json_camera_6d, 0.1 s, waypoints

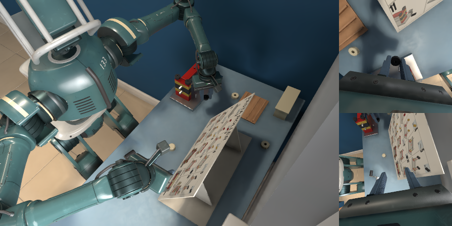R -22 155 728, 33 8 94, 84 43 -33, 50. L 158 -71 1124, 8 60 80, -98 19 -4, 25. Base. Camera 950, -7 -60 -80
{"right": {"position": [-0.022, 0.155, 0.728], "rotation": [0.432, -0.899, -0.073, 0.840, 0.430, -0.331], "gripper": 0.050}, "left": {"position": [0.158, -0.071, 1.124], "rotation": [0.174, 0.777, -0.605, -0.982, 0.186, -0.043], "gripper": 0.025}, "base": [0.000, 0.000, 0.000]}

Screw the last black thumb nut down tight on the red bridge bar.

{"right": {"position": [-0.022, 0.155, 0.728], "rotation": [0.437, -0.896, -0.079, 0.838, 0.437, -0.327], "gripper": 0.050}, "left": {"position": [0.157, -0.117, 1.108], "rotation": [0.448, 0.698, -0.559, -0.891, 0.399, -0.216], "gripper": 0.014}, "base": [0.000, 0.000, 0.001]}
